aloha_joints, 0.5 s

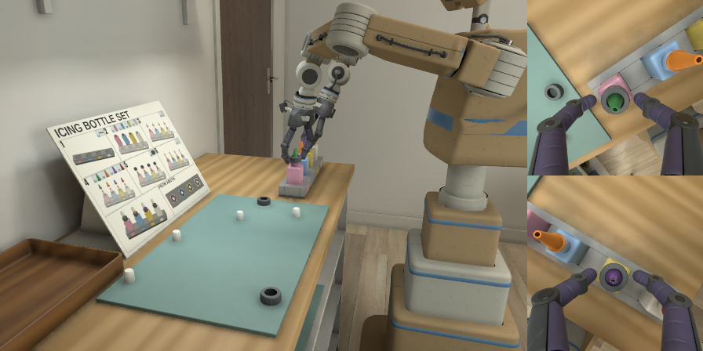R joints 112 13 -113 101 -55 -6 -121, 470 -76 114, 37 20 -91, 48 -88 0, 45, tips 0 -31 146, 0 30 147. L joints 109 9 -109 83 -69 12 -135, 468 104 113, 15 -9 -98, -50 -86 0, 46, tips 0 32 146, 0 -31 147. Torso joints 457. Base. Camera 229 1233 425, 27 -91 -30, -96 -28 0
[1.903, 0.157, -1.897, 1.441, -1.200, 0.207, -2.358, 0.37, 0.000, 0.032, 0.146, 0.000, -0.031, 0.147, 1.950, 0.222, -1.975, 1.757, -0.967, -0.103, -2.108, 0.36, 0.000, -0.031, 0.146, 0.000, 0.030, 0.147, 0.457, 0.000, 0.000, 0.000]

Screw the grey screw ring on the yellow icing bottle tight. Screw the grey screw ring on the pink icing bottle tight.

[1.929, -0.059, -2.053, 1.090, -1.268, 0.514, -1.830, 0.38, 0.000, 0.032, 0.146, 0.000, -0.032, 0.147, 1.966, -0.188, -2.197, 1.003, -1.153, 0.659, -2.448, 0.37, 0.000, -0.032, 0.146, 0.000, 0.031, 0.147, 0.457, 0.000, 0.000, 0.000]
